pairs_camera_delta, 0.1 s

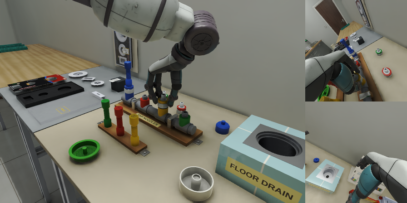R 309 -76 214, 0 90 43, 77 -27 57, 119, tips 21 -14 152, 30 130 154, 6 130 155. L 36 -9 663, -2 90 44, 77 29 -57, 29, tips 22 -32 154, 34 -80 156, 9 -81 156. Base. Camera 379, 0 -90 -43

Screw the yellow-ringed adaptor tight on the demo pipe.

R: position x=+0 y=+0 z=+0 | L: position x=+0 y=+1 z=+0 rotation rx=-0.6 ry=+23.4 rz=+11.2 grip=-15 thumb thumb_x=+1 thumb_y=-18 thumb_z=-5 index index_x=-2 index_y=+7 index_z=-3 middle middle_x=-1 middle_y=+8 middle_z=-5 | base forward=+0 left=+0 turn_left=+0.0
